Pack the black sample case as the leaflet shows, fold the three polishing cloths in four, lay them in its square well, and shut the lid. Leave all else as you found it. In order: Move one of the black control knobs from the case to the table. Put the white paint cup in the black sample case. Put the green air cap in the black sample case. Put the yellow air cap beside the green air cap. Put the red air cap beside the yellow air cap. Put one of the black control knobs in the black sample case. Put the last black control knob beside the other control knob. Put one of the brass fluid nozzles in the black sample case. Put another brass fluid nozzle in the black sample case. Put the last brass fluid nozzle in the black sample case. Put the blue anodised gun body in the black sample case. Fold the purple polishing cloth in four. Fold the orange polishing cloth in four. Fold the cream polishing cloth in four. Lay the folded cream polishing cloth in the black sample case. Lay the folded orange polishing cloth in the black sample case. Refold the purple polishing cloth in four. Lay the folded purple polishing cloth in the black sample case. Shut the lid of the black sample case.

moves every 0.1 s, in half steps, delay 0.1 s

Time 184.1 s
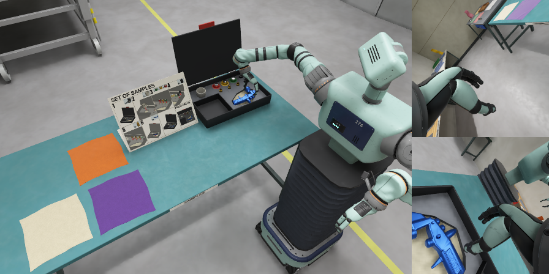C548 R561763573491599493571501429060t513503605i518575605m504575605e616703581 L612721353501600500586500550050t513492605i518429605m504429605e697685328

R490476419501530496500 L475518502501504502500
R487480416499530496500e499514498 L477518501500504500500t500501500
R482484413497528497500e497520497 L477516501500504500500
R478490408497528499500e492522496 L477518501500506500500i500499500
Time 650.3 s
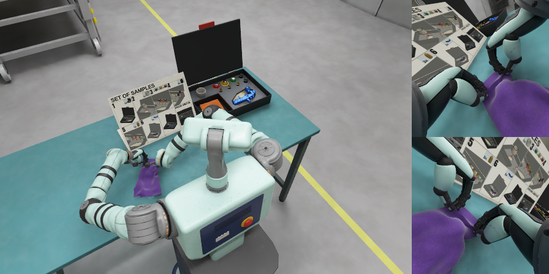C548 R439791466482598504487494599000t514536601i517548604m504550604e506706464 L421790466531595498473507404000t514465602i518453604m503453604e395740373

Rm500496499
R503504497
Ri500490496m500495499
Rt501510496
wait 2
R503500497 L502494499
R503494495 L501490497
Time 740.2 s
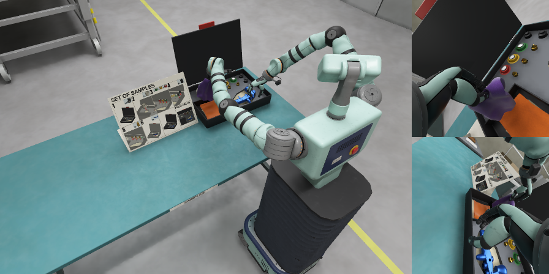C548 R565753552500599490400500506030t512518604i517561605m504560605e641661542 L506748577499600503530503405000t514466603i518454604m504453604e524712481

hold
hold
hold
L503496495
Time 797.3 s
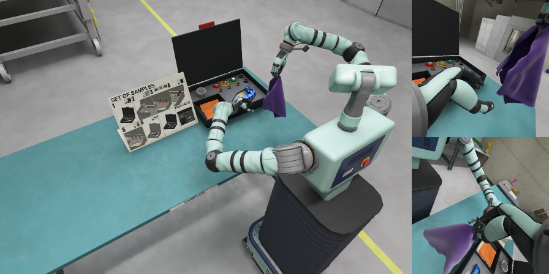C548 R585707536505600495425501434000t513537602i519546604m504546603e668679539 L558749525589546499500499400042t513487604i518434605m504432605e509737428

L529492518501524496500
L528494516501524496500t500499500i500501500m500502500
L528496514501526496500t500496500i500503500m500501500
L529496511499524498500t500499500i500500501
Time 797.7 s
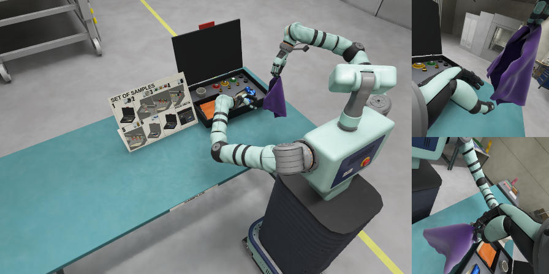C548 R585707536505600495425501434000t513537602i519546604m504546603e668679539 L564748529588543482480500402041t513488604i518434605m504434605e515737440

L527498506500514500500i500500501
L523502499i500499500
L519506494
L520508491
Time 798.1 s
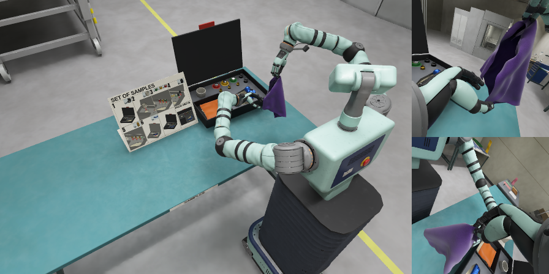C548 R585707536505600495425500434000t513537602i519546604m504546603e668679539 L569749530587542474471500404040t513487604i518434606m504434605e520736447

L520506491
L518506492
L518504492
L515504493
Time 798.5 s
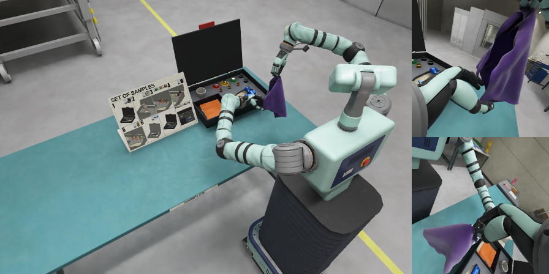C548 R585707536505600495425500434000t513537602i519546604m504546603e668679539 L573751529587542474471500404040t513487604i518434605m504434605e521738446

L511502494
L507500496
hold
hold
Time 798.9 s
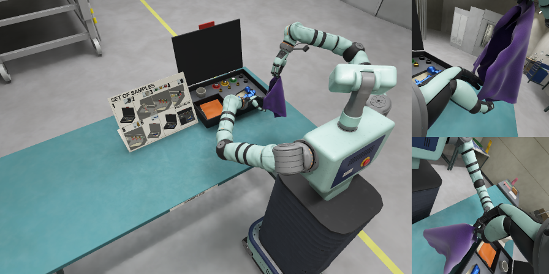C548 R585707536505600495425500434000t513537602i519546604m504546603e668679539 L575752528587542474471500404040t513487604i518434605m504434605e521739445

hold
Lt500495500i500506500m500505500
Lt500490500i500510500m500510500
Lt500495500i500503500m500501500
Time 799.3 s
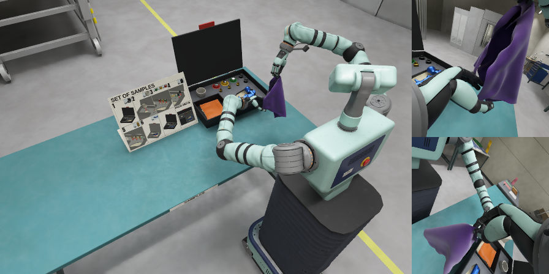C548 R585707536505600495425500434000t513537602i519546604m504546603e668679539 L575752528587542474471500404038t513486604i518435605m504435605e521739445

Lt500500501i500502500m500501500
Lt500497500i500503500m500504500
Lt500495499i500506499m500504499
Lt500497500i500503500m500502500
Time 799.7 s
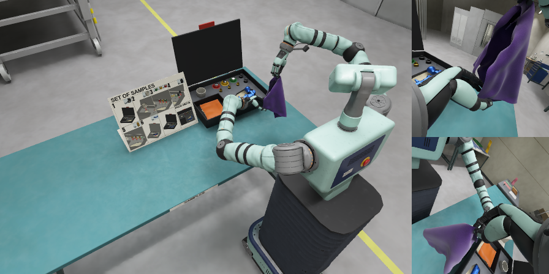C548 R585707536505600495425500434000t513537602i519546604m504546603e668679539 L575752528587542474471500404025t513480605i518442606m504442605e521739445

Lt500498500i500502500m500501500
Lt501493499i500504499m500502500
Lt500496500i500505500m500504500
Lt500496500i500504500m500505500
Lt499498500i500503500m500504500
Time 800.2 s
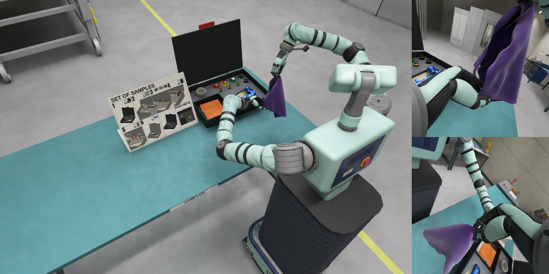C548 R585707536505600495425500434000t513537602i519546604m504546603e668679539 L575752528587542474471500404015t513473604i518448605m504445605e521739445

Lt500497500i500505500m500505500
Lt500496500m500505500
Li500504500m500505500
Lt500496500i500505500m500505500
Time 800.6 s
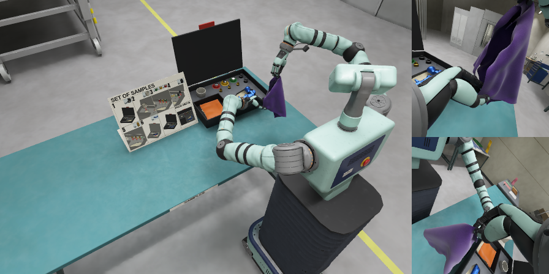C548 R585707536505600495425500434000t513537602i519546604m504546603e668679539 L575752528587542474471500404006t513470604i518453605m504451605e521739445

Lt500496500i500505500m500505500
Lt500496500m500505500
Lt500495500i500506498m500505500
Lt500494500m500506500
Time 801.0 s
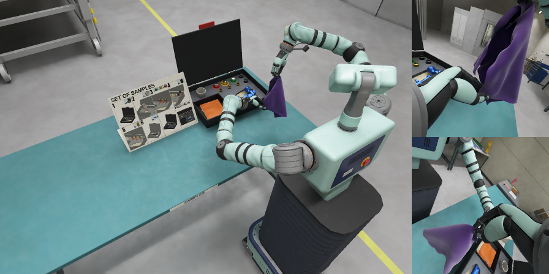C548 R585707536505600495425500434000t513537602i519546604m504546603e668679539 L575752528587542474471500404000t513468605i518456606m504456606e521739445

Lt500494498m500503498
Lt501485495i499510497m500505497
Lt502479491i498514494m501507496
Lt502477490i497515493
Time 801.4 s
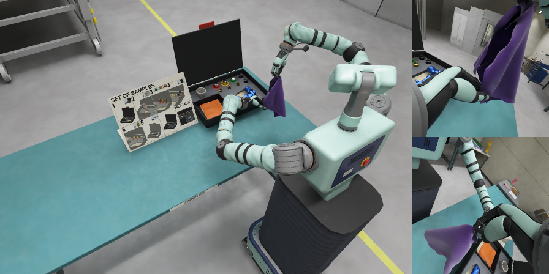C548 R585707536505600495425500434000t513537602i519546604m504546603e668679539 L575752528587542474471500404000t513467606i518458605m503459606e521739445

Lm501507496
hold
hold
hold
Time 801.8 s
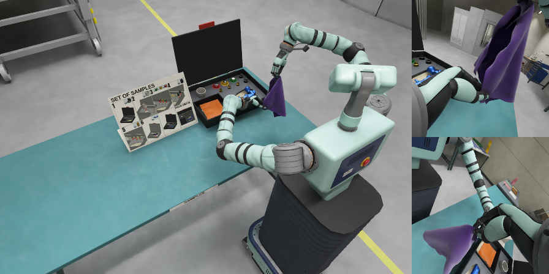C548 R585707536505600495425500434000t513537602i519546604m504546603e668679539 L575752528587542474471500404000t513467605i518459605m504459606e521739445

hold
hold
hold
hold
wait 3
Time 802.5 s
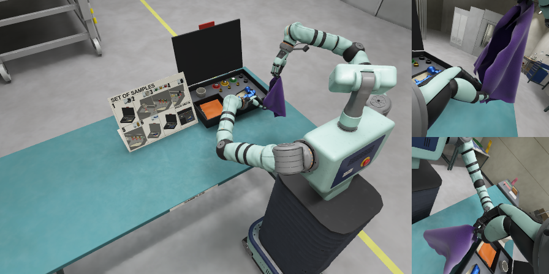C548 R585707536505600495425500434000t513537602i519546604m504546603e668679539 L575752528587542474471500404000t513467605i518459605m505459606e521739445

hold
R501498497500510500500 L491490492501496508500
R501498497500520500500 L479484488499492517500
R501498497500524500500 L474480485498490520500
R499500498502524499500 L474480485498490520500
